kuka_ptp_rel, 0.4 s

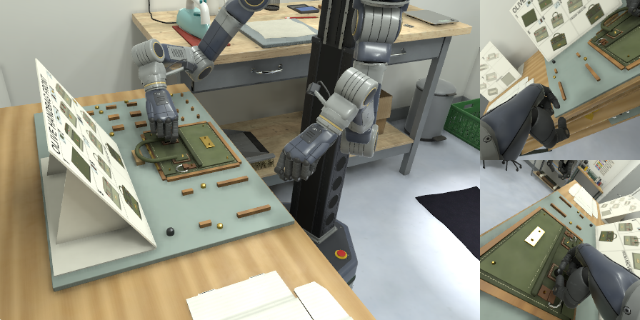R joints 43 38 -57 91 61 -85 -45, 479 -124 24, 0 0 -100, 35 94 0, 3, tips 16 34 106, 18 60 109, 7 45 69, -10 41 63, -21 40 57. L joints 40 15 -17 121 27 -102 -24, 419 272 75, 0 0 -100, -97 26 0, 10, tips 18 -29 107, 17 -65 108, 7 -43 74, -10 -40 66, -21 -39 60. Torso joints 553. Base. Camera 1077 735 640, -60 -58 -55, -72 70 4

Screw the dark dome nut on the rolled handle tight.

R: PTP_REL {A1 -0.09, A2 0.08, A3 0.01, A4 -0.20, A5 0.05, A6 0.07, A7 -0.05}
R: GRIP(8.2)
R: SET_thumb({thumb_x -0.1, thumb_y -9.2, thumb_z 2.5})
R: SET_index({index_x -2.0, index_y 11.5, index_z 2.7})
L: PTP_REL {A1 -0.05, A2 0.07, A3 -0.03, A4 -0.16, A5 -0.04, A6 0.07, A7 0.03}
L: GRIP(10.5)
